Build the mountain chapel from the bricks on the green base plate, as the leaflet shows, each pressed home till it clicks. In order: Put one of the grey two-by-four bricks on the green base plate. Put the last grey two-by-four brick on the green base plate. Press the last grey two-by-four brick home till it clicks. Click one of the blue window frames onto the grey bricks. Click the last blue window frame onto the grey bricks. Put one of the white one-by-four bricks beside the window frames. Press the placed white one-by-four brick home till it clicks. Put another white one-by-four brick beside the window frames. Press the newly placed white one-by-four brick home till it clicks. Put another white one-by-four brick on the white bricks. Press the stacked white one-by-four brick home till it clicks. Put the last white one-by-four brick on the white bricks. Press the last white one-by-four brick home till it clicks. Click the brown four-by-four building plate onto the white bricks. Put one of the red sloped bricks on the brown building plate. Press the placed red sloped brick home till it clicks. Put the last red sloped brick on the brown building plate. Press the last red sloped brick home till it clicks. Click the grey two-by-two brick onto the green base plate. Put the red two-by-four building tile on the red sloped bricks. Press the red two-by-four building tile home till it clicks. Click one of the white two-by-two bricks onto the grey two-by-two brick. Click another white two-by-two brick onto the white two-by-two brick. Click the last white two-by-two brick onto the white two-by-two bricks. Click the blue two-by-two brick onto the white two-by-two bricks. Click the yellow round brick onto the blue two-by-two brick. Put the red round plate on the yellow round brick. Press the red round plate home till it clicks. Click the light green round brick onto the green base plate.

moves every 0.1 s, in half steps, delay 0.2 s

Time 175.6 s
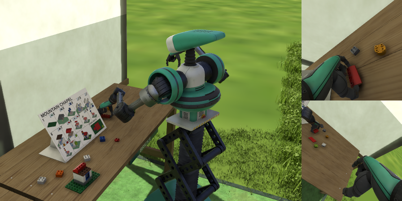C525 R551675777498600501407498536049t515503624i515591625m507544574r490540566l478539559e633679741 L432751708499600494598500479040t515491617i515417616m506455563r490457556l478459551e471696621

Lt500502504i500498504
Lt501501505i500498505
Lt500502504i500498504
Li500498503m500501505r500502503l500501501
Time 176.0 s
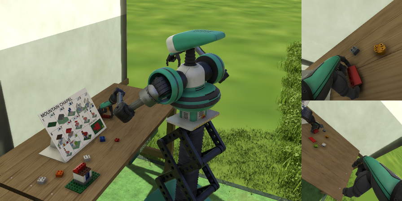C525 R551675777498600501407498536049t515503624i515591625m507544574r490540566l478539559e633679741 L432752708499600494598500479044t515494621i515415620m506455563r490457556l478459551e472696621

Li500498502m500501506r500503503
L501498498t499502500l500501501
L500494500t499502499r500500502l501500501
L500484500m500500501r500500502l501500502
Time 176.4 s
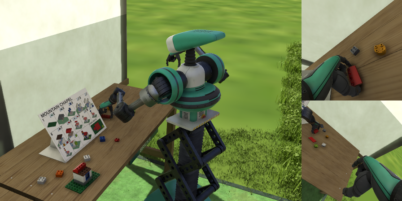C525 R551675777498600501407498536049t515503624i515591625m507544574r490540566l478539559e633679741 L432751708499600494598500479045t516494624i515411624m506456568r490460558l478460552e471696621

L500472500m500500503l501501505
L500466500m500500504r500500502
L498468499m500500504r500500502
L500478500m500500503r500500502l500500502
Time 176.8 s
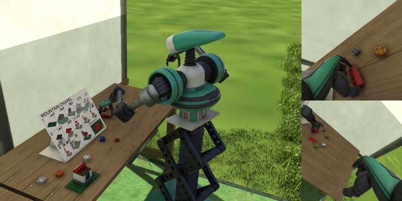C525 R551675777498600501407498536049t515503624i515591625m507544574r490540566l478539559e633679741 L432748708499600494598500479047t515496623i515411624m506456570r490460561l479460555e471696621

Lr500500502
Lr500500502l500500502
Lr500500502
Lr500500502
Lr500500502l501500501
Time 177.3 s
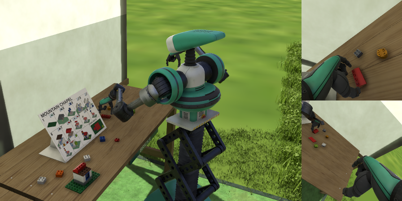C525 R551675777498600501407498536049t515503624i515591625m507544574r490540566l478539559e633679741 L432744708499600494598500479047t515496623i515411624m506456574r490460564l478461558e470695620

L500504500503500499500
L501512498508500497500
L501522498510500498500
L501528498
L501526498
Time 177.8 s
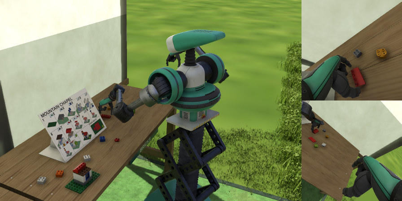C525 R551675777498600501407498536049t515503624i515591625m507544574r490540566l478539559e633679741 L432746708500600497598500479047t515496623i515411624m506456574r490460566l479461560e470695620

L500520500
L500512500t500497496i500504492e498498499
L500506500t500495493
L500502500t500496493i500503492
